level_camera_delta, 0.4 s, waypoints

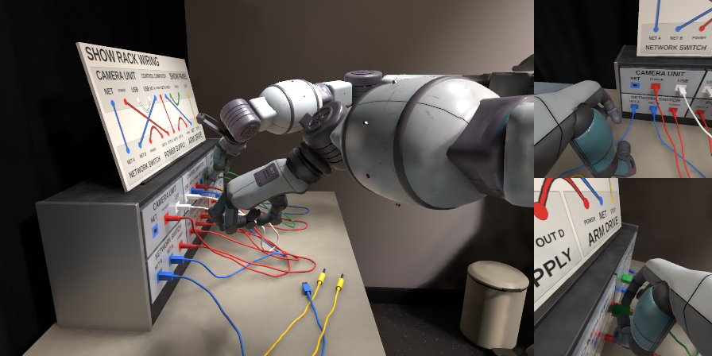R -163 296 1077, -39 92 6, 9 -2 100, 6, tips 25 38 133, 28 74 136, 9 56 78. L -42 273 647, -16 88 44, 94 0 34, 21, tips 24 -29 133, 25 -87 135, 9 -54 92. Base. Camera 1275, 0 26 97, 100 1 0

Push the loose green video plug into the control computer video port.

R491501499500505500494t504524488i504476484m500501500 L499501500500500500501t501499500i500498499m500500500 B500500500
